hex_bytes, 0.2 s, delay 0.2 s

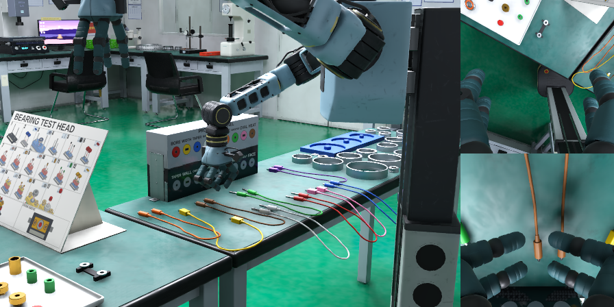R -35 494 1576, 1 100 0, -65 0 -76, 21, tips 19 -19 109, 19 18 110, -19 19 110, -19 -18 109. L -238 95 1094, 0 100 0, 20 0 98, 112, tips 19 66 131, 19 -66 131, -19 -66 131, -19 66 131. Base. Camera 538, 0 24 97, 100 0 0

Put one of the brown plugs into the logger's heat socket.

800800800800800800D0A800800800800800800800800800800800800800800800800800800000800800800800800800800800800800800800800800800
